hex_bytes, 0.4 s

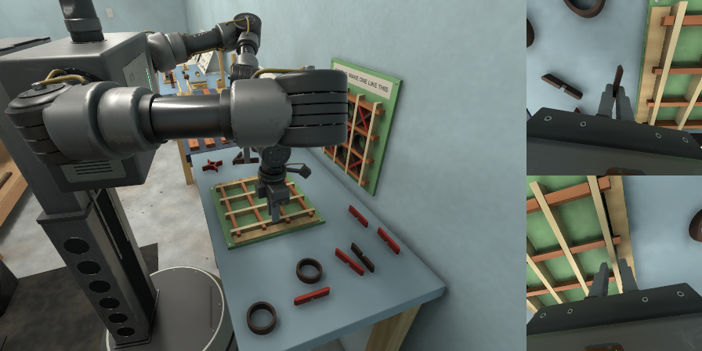R 12 511 573, 0 100 0, 33 0 -94, 20. L -75 501 866, 0 100 0, 8 0 -100, 7. Base. Camera 563, -2 55 83, 100 3 0

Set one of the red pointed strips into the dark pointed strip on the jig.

7CAA4E7C6800800800CA9731A828028107F2A78FF5800800800
